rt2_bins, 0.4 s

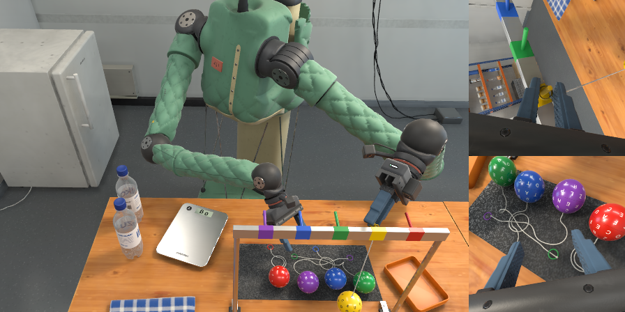R 497 587 82, 12 69 -72, 99 -17 1, 64. L 564 771 382, 84 -2 -54, -52 25 -82, 19. Camera 1118 856 962, -59 -48 -65, -64 76 1

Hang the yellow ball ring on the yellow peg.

0 128 128 128 128 128 128 107 129 128 128 128 128 128 176
